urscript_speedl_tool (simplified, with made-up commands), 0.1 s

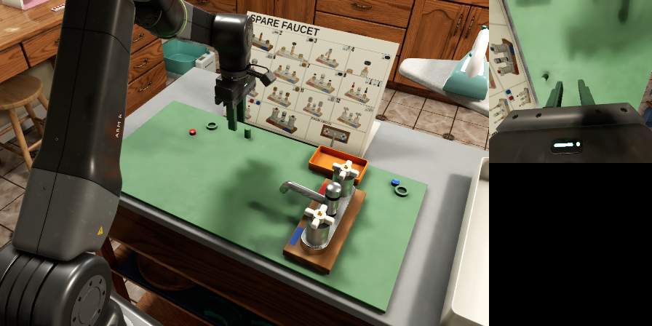R -20 595 830, 1 100 0, -49 0 -87, 30. Base. Camera 715, 0 66 75, 100 0 0

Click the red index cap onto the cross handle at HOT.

speedl(in_tool([-0.214, -0.025, 0.074, 0.00, 0.00, 0.00]), a=5)
rq_move(186)
set_base([0.000, 0.000, 0.00])
